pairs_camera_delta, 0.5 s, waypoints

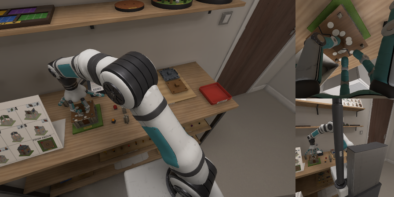R -353 41 735, -1 65 76, 31 72 -62, 41, tips 0 -28 147, 112 -36 130, 17 23 147, -17 23 146, -112 -36 129. Base. Head -18 49. Camera 716, 0 -65 -76

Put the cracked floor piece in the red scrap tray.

position x=-16 y=+1 z=+4 rotation rx=+0.1 ry=-0.3 rz=-0.1 grip=-1 thumb thumb_x=+0 thumb_y=+0 thumb_z=+0 index index_x=+2 index_y=+0 index_z=-2 middle middle_x=+1 middle_y=+0 middle_z=+0 ring ring_x=+0 ring_y=+0 ring_z=+0 little little_x=+1 little_y=+0 little_z=+1 | base forward=+1 left=+1 turn_left=+0.0 | head pan=+0.1 tilt=+0.0
